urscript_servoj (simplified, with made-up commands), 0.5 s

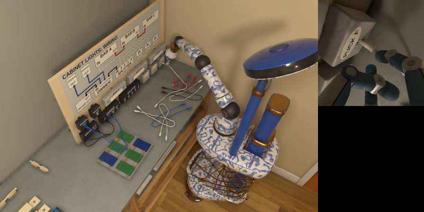R joints 19 53 -18 53 32 57 138, 705 -279 78, 41 1 -91, -91 0 -41, 24, tips 0 28 102, 14 8 147, -14 8 147. Torso joints 478. Base. Camera -131 1059 1360, 37 -54 -76, -83 -56 0
servoj([0.3374, 0.9268, -0.3192, 0.9266, 0.5545, 0.9878, 2.4152])
rq_move(212)
set_thumb([0.000, 0.028, 0.102])
set_index([0.014, 0.008, 0.147])
set_middle([-0.014, 0.008, 0.147])
set_torso([0.478])
set_base([0.000, 0.000, 0.0000])

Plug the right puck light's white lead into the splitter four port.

servoj([0.2761, 0.6083, -0.2812, 1.3108, 0.4961, 1.0149, 2.1890])
set_index([0.013, 0.009, 0.146])
set_middle([-0.013, 0.009, 0.147])
set_base([0.000, 0.000, 0.0001])
